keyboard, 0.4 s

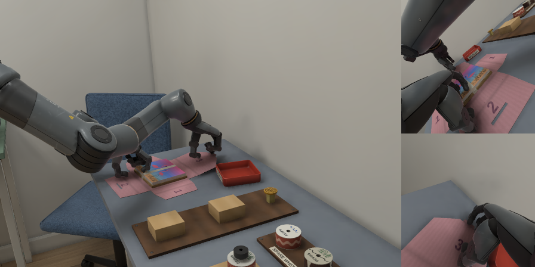R -10 497 1211, -3 100 -3, 86 4 52, 26, tips 17 16 108, 26 74 109, 6 44 75, -13 40 66. L -228 506 1124, 19 98 3, -96 19 -19, 24, tips 17 -18 108, 26 -74 109, 6 -44 75, -13 -40 67. Base. Camera 511, -2 33 95, 100 6 0

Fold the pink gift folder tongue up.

R> d17 r10 w9 k2 j3 x2 thumb 0 2 0 L> z2
